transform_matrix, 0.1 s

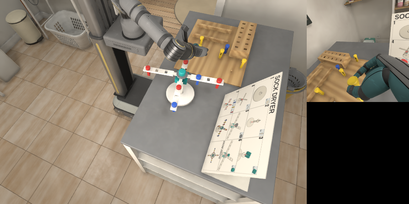R 489 -152 1101, -26 79 -55, 96 12 -27, 9, tips 13 25 104, 13 55 105, 6 38 53. Base. Camera 595 -787 1717, -26 43 -87, 91 40 -7
matrix: 0.144 0.956 -0.257 0.489 0.594 0.124 0.795 -0.152 0.791 -0.267 -0.550 1.101; gripper: 0.009; thumb: 0.013 0.025 0.104; index: 0.013 0.055 0.105; middle: 0.006 0.038 0.053
base: 0.000 0.000 0.000

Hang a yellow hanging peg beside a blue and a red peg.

matrix: -0.006 0.969 -0.247 0.457 0.469 0.221 0.855 -0.149 0.883 -0.111 -0.456 1.102; gripper: 0.000; thumb: 0.014 0.033 0.102; index: 0.014 0.047 0.103; middle: 0.006 0.038 0.054
